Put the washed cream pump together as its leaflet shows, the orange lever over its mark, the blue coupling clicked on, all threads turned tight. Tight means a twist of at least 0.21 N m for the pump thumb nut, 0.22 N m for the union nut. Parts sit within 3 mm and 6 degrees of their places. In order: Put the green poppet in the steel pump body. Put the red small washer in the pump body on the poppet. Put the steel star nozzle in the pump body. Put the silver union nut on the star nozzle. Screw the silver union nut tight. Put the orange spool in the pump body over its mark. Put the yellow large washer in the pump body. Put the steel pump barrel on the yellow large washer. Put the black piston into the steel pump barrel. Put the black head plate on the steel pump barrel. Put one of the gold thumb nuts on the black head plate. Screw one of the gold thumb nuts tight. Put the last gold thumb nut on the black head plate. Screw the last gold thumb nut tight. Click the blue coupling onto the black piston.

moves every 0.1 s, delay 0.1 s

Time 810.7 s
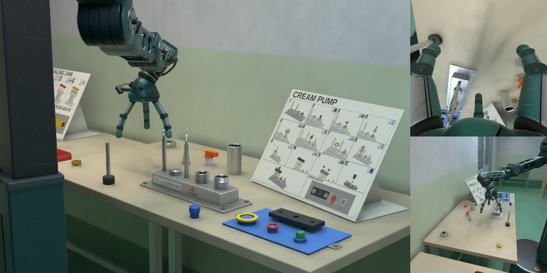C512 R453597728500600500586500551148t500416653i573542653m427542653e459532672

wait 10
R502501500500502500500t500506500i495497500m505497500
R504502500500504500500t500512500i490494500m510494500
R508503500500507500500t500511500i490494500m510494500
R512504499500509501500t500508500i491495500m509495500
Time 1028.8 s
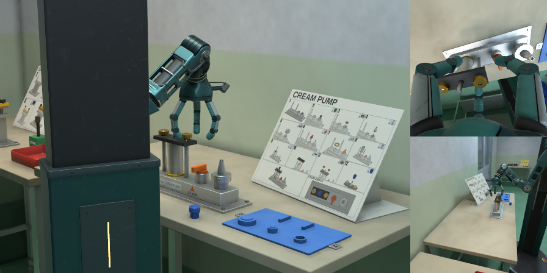C512 R492590684499600499497499400075t500456652i538522652m456525653e445567637

R505500513m511494499
R506500512m513493499
R508500509m514492498
R510499505m512493498
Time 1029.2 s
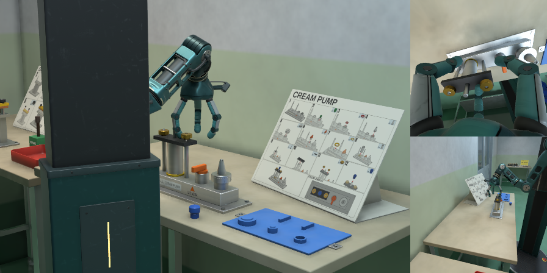C512 R493590689499600499497499400073t500456652i538522652m458524653e447566639

R510500500
R508500497m500500501
R506500495m495503501
R506500491m493504501
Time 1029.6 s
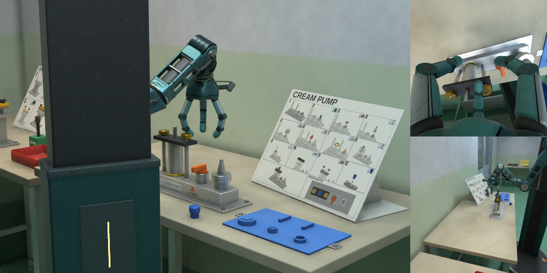C512 R497590690500600500496500400065t500456652i538522652m469518651e449565641

R505500488500499500500m492505501
R503501485m490506501
R501501483m488507501
R497502483m486508502
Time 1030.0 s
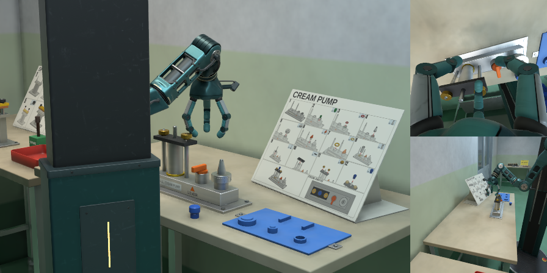C512 R500589687500600500497500400064t500456652i538522652m470517651e450565639

R494502485m485509502
R491502489m485509502
R490502493m486508501
R490501496m490506501
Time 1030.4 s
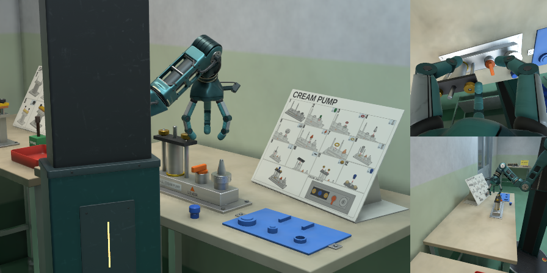C512 R499589681500600500497500400070t500456652i538522652m462522652e449566637

R491500499
R492500502m504498500
R493500505m508495499
R494500508m508495499
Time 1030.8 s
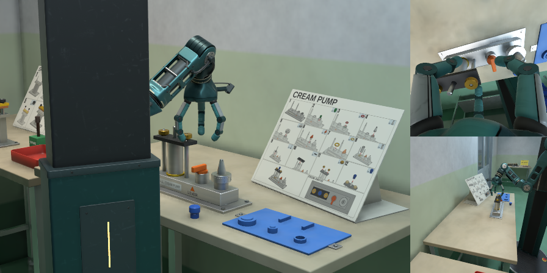C512 R495590681500600500497500400077t500456652i538522652m454527653e446567636

R494500510m506496499
R496500514m507496499
R499500516m508495499
R502499516m510494499
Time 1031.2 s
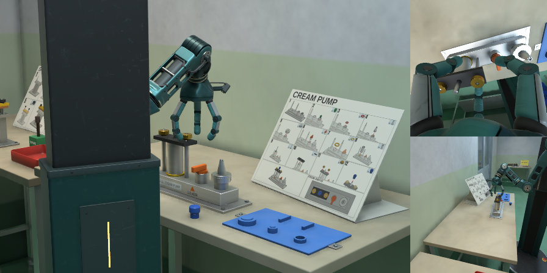C512 R493590684499600500497500400075t500456652i538522652m456525653e445567637

R505499514m511493499
R507500511m513493499
R509500508m512493499
R510499504m510494499
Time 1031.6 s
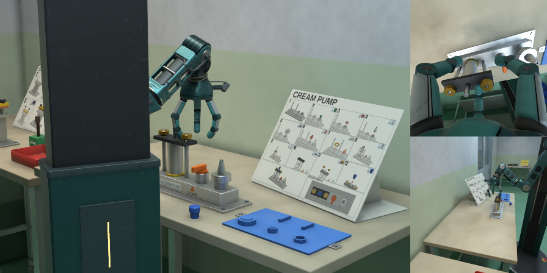C512 R493590689499600500497500400072t500456652i538522652m460523653e447566639

R510499501
R508500497
R507500495m495503500
R506500492m493504501
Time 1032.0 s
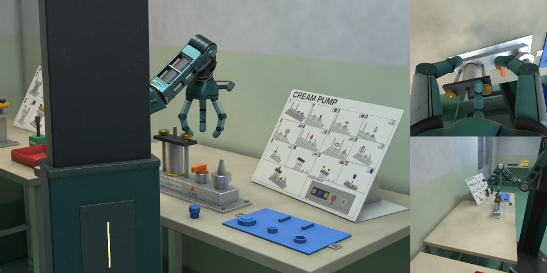C512 R497590690500600500497500400065t500456652i538522652m470517652e449565640

R506500489m491505501
R504501485m490506501
R501501483m489506501
R497501483m487507502
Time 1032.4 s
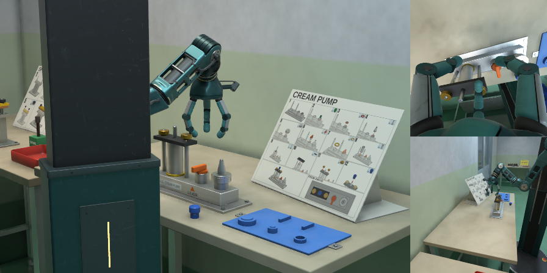C512 R500589687500600500497500400065t500456652i538522652m470517651e450565639

R494502486m486508502
R492502489m485509502
R490502492m486508501
R490501496m488507501
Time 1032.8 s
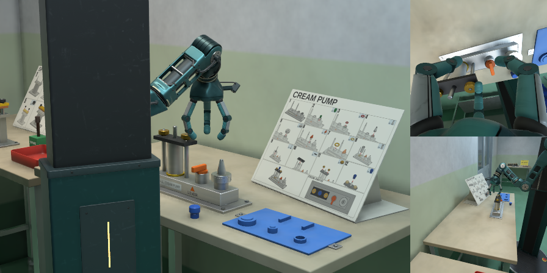C512 R499589681500600500497500400069t500456652i538522652m464521652e449566637

R491500499m495503500
R492500502m504497500
R493500505m508495499
R494500508m508495499
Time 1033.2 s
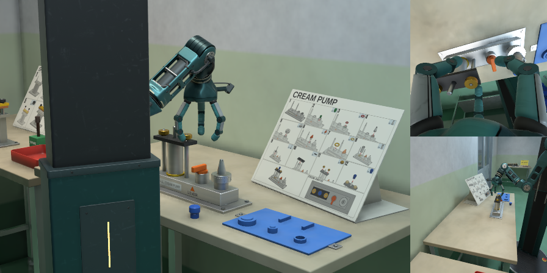C512 R495590680500600500497500400077t500456652i538522652m454526653e446567636

R495500511m506497500
R496500514m506496500
R499500516m508495499
R502500516m510494499
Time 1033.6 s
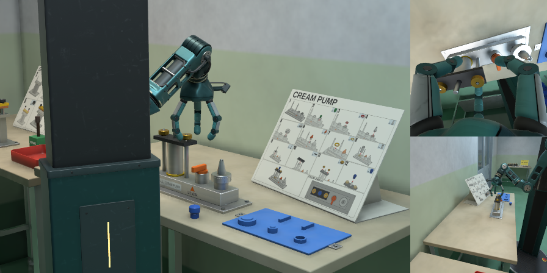C512 R493590684499600500497500400075t500456652i538522652m456525653e445567637

R505499514m511494499
R507499511m512493498
R509500508m512493498
R510500504m511494498
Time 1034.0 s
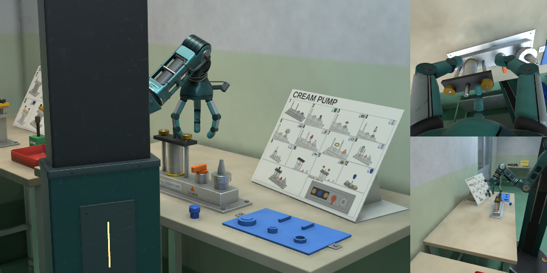C512 R493590689499600500497500400072t500456652i538522652m460523653e447566639

R510499501m507496499
R509500497
R507500495m495503501
R506500492m493504501
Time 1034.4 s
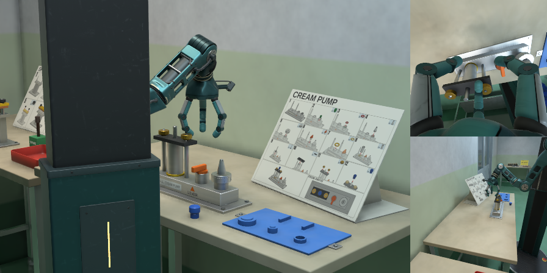C512 R497590690500600500497500400064t500456652i538522652m470517651e449565640

R505500490m491505501
R503500491m490506502
Rm489506502
Rm488507502
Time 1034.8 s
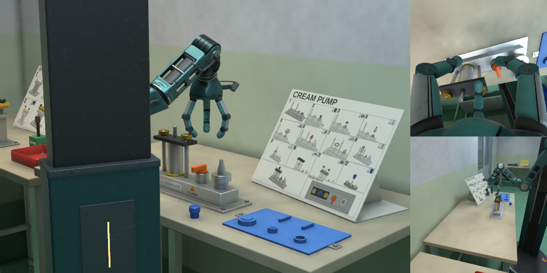C512 R500589688500600500497500400065t500456652i538522652m469518651e450565640

Rm487508502
Rm486508502
R497502496m485509502
R497502491m484509501
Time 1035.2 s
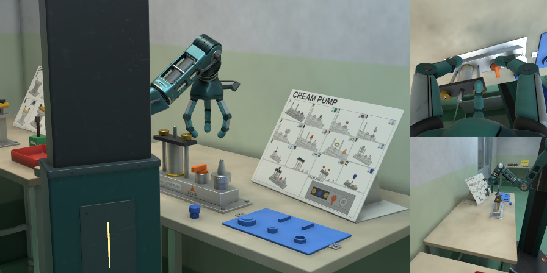C512 R500589687500600500497500400066t500456652i538522652m468518652e451565640

R496502486m483510501
R495502484m482510501
R492502486m481511501
R490502490m481511501
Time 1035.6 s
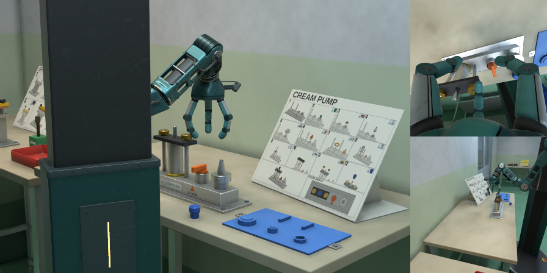C512 R501589683500600500497500400067t500456652i538522652m466519652e450565638

R489502494
R491500498m494503500
R492500500m508495500
R493500503m513493499
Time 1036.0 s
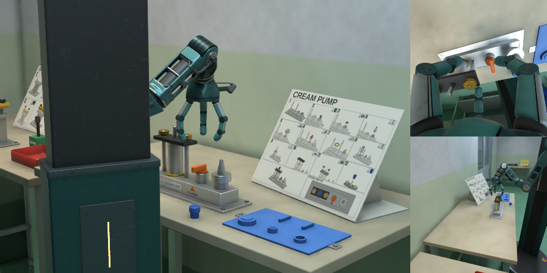C512 R497589680500600500497500400081t500456652i538522652m449530653e447566636

R494500505m512493499
R494500508
R494500512m506497500
R496500515m507496500
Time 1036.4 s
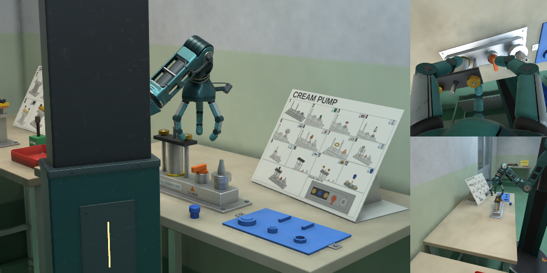C512 R494590681500600500497500400074t500457652i538522652m458524653e445567636

R500500517m508495499
R503500516m510494499
R506499514m512493499
R508499510m513493498
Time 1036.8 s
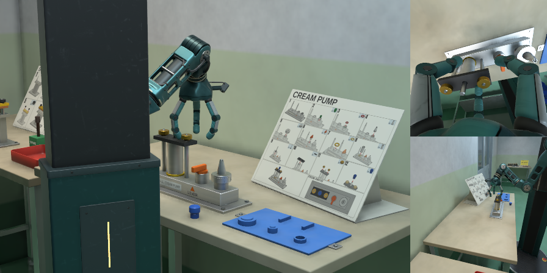C512 R492590687499600499497499400075t500457652i538522652m456525653e446566638

R509500506m512493498
R510500503
R509500500
R508499497m497502500
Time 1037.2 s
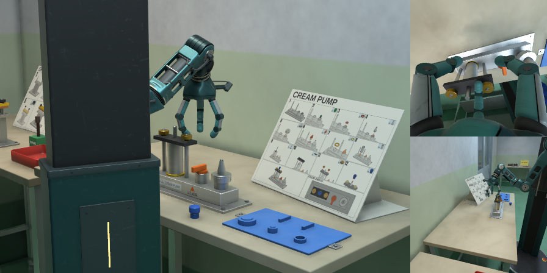C512 R495590690500600500497500400065t500457652i538522652m469518651e448565640

R507500494m494504501
R506500491m494504501
R504500488m493504501
R503501485m492505501
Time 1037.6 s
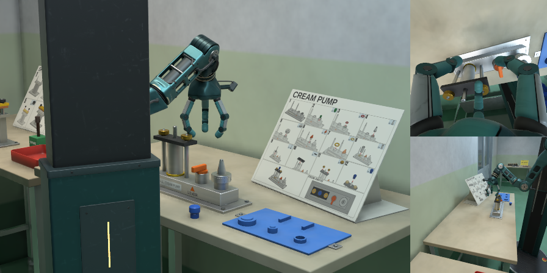C512 R499589689500600500497500400066t500456652i538522652m469518651e450565640

R500501484m490506502
R497501484m489507502
R494502487m487507502
R492502490m487507502
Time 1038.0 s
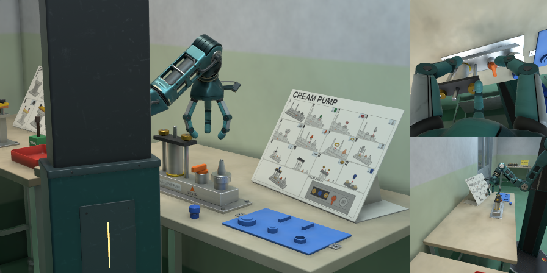C512 R500589683500600500497500400066t500456652i538522652m468518651e450565638

R490502493m488507502
R490501497m490506501
R491500500m495503500
R492500503m503498499
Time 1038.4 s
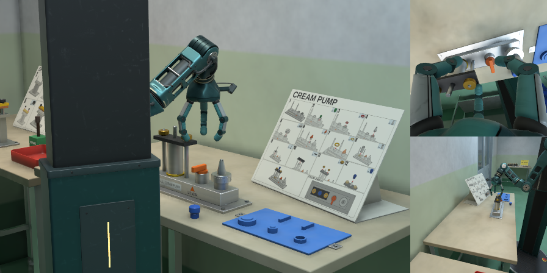C512 R497590680500600500497500400075t500456652i538522652m456526653e447566636

R493500506m507496499
R494500509m507496499
R495500512m506496499
R497500514m507496499
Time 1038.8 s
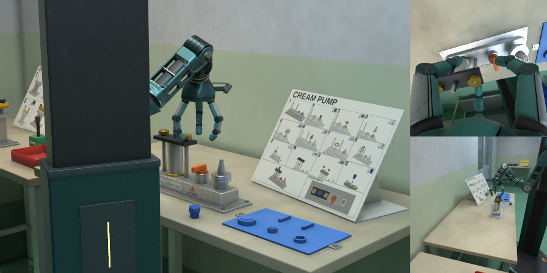C512 R494590682500600500497500400075t500456652i538522652m457525653e445567636

R500499516m509495499
R503499516m510494499
R506499514m512493499
R508500510m513493499
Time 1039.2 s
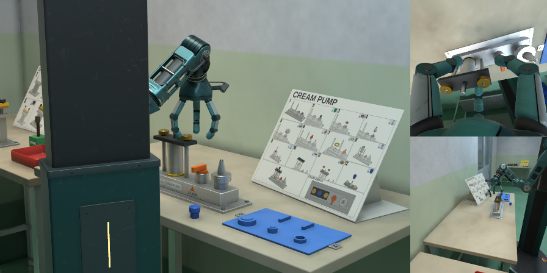C512 R492590687499600500497499400075t500456652i538522652m456525653e446566638

R509500506m512493499
R510499503
R509500499
R508500497m496502500
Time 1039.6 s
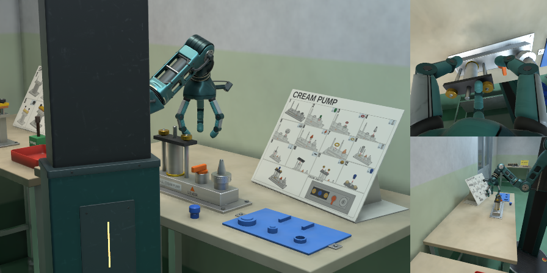C512 R495590690500600500497500400065t500456652i538522652m469518652e448565640

R507500494m494504500
R506500492m493504500
R504500488m493504501
R503500485m492505501
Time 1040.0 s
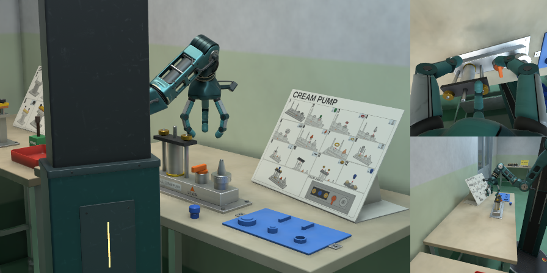C512 R499590689500600500497500400066t500456652i538522652m468518651e450565640

R500501484m490506502
R497501484m489506502
R494502487m488507502
R492502490m488507502
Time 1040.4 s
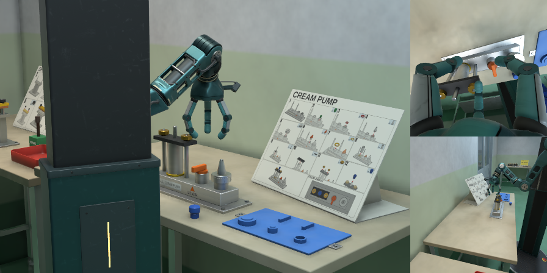C512 R500589683500600500497500400066t500456652i538522652m468519651e450565638

R491502493m488507502
R490501497m490506501
R491500500
R492500503m503498499
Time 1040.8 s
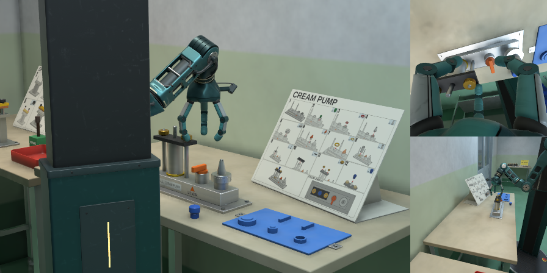C512 R497590680500600500497500400075t500456652i538522652m456525653e447566636

R493500506m507496499
R494500509
R495500512m506496499
R497500514m507496499
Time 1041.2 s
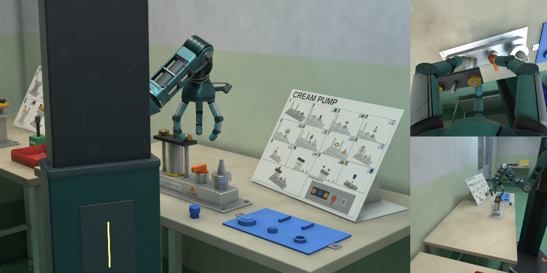C512 R494590682500600500497500400074t500456652i538522652m457525653e445567636

R500499516m509495499
R503499516m511494499
R506499514m512493499
R508500510m513492499
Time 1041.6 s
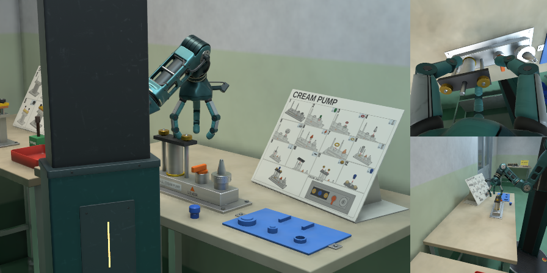C512 R492590687499600500497499400075t500456652i538522652m456525653e446566638

R509500506m512493498
R510499503
R509500500
R508500497m496502501
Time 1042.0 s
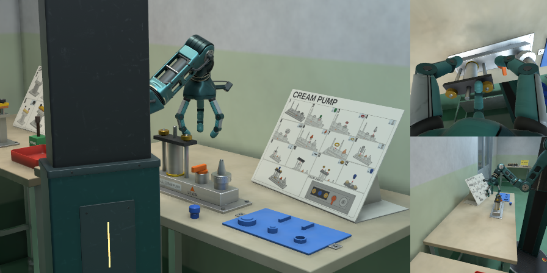C512 R496590690500600500497500400065t500456652i538522652m469518651e448565640

R507500494m494504501
R506499491m494504501
R504500490m494504501
R502501492m493504501
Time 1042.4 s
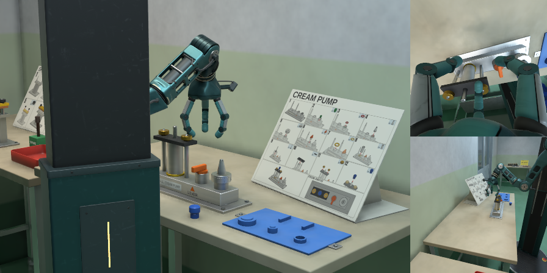C512 R499589689500600500497500400066t500456652i538522652m468518651e450565640

Rm491505501
Rm490506502
Rm489506502
Rm488507502
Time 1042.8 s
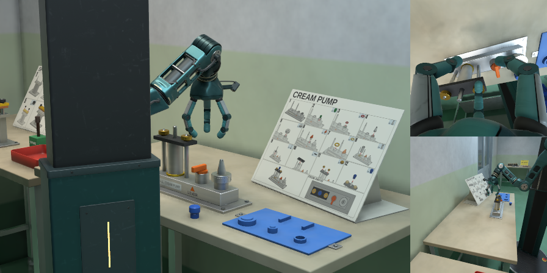C512 R500589687500600500497500400066t500456652i538522652m468519651e450565640

R498501495m487507502
R498501490m487508502
R497502486m486508501
R495502485m485509501
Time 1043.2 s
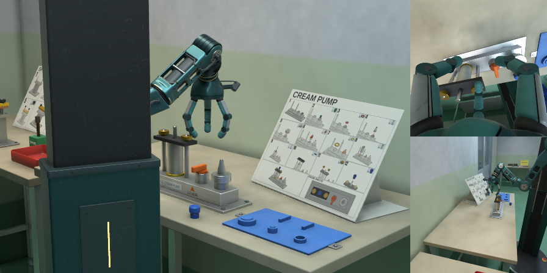C512 R500589686500600500497500400067t500456652i538522652m467519652e450565639

R493502486
R491503489m483510502
R489502494
R489501498
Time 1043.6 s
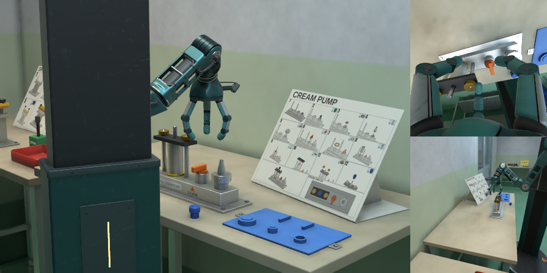C512 R499589681500600500497500400072t500456652i538522652m460523653e449566637

R491500501m505497499
R492500504m510494499
R494500507m510494499
R495500509
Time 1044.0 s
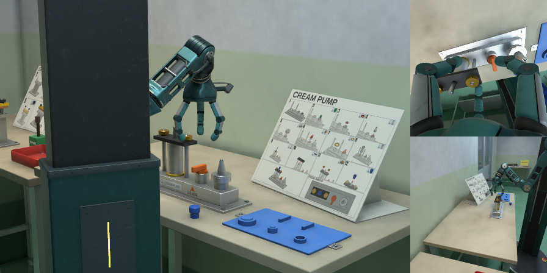C512 R495590681500600500497500400075t500456652i538522652m456525653e446567636

R496500512m506496499
R497500515m508496499
R500500517m510494499
R504500516m511493499
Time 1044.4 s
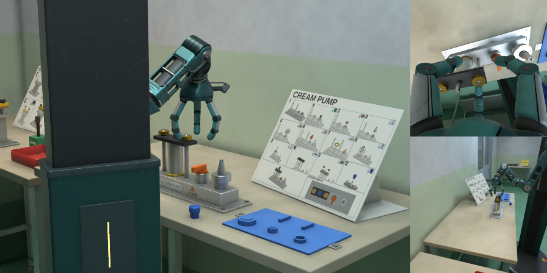C512 R492590684499600500498500400075t500456652i538522652m456526653e445567637

R507499513m512493499
R509499509m513492498
R510499505m511494498
R509500502
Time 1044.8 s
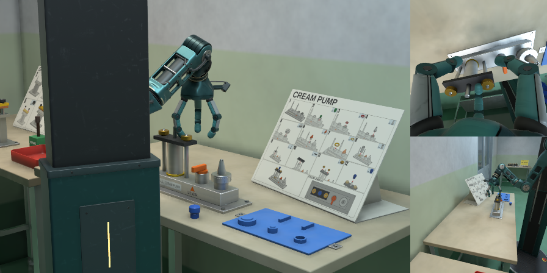C512 R494590690499600500497500400070t500456652i538522652m463521652e447566640

R508500499m497501501
R507500496m494504501
R506500493
R505500490m495503501
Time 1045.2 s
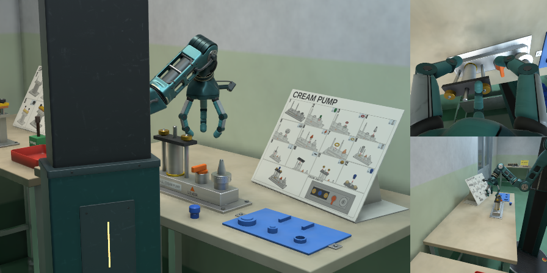C512 R498590690500600500497500400067t500456652i538522652m467519652e450565640

R505501487
R503501485m493504501
R500502483m491505501
R497502485m490506502
